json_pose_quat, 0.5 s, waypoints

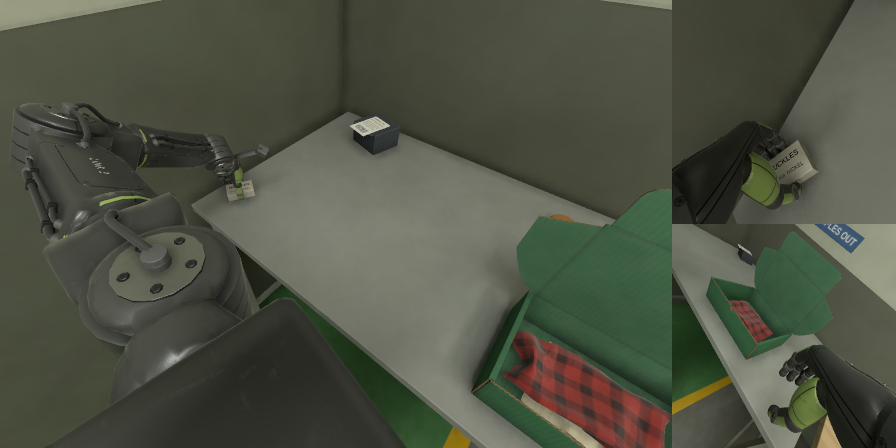R 336 -419 170, 13 12 -99, 75 64 17, 44, tips 15 17 124, 21 77 125, 4 77 125, -13 77 121, -28 79 110. L 250 759 18, 1 1 -100, -36 -93 -1, 44, tips 16 -15 124, 21 -74 125, 4 -74 125, -13 -74 122, -28 -71 109. Base. Head 52 48. Camera 68 63 594, 41 53 -74, 79 -61 0
{"right": {"position": [0.336, -0.419, 0.170], "rotation": [0.033, 0.418, 0.904, 0.079], "gripper": 0.044, "thumb": [0.015, 0.017, 0.124], "index": [0.021, 0.077, 0.125], "middle": [0.004, 0.077, 0.125], "ring": [-0.013, 0.077, 0.121], "little": [-0.028, 0.079, 0.110]}, "left": {"position": [0.250, 0.759, 0.018], "rotation": [0.005, -0.983, 0.184, -0.002], "gripper": 0.044, "thumb": [0.016, -0.015, 0.124], "index": [0.021, -0.074, 0.125], "middle": [0.004, -0.074, 0.125], "ring": [-0.013, -0.074, 0.122], "little": [-0.028, -0.071, 0.109]}, "base": [0.000, 0.000, 0.000], "head": [0.913, 0.835]}

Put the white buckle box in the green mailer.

{"right": {"rotation": [0.032, 0.418, 0.904, 0.079]}, "left": {"position": [0.250, 0.759, 0.056], "gripper": 0.029, "thumb": [0.016, -0.038, 0.120], "index": [0.021, -0.060, 0.122], "middle": [0.004, -0.068, 0.123], "ring": [-0.013, -0.070, 0.121], "little": [-0.028, -0.070, 0.109]}, "head": [0.912, 0.835]}
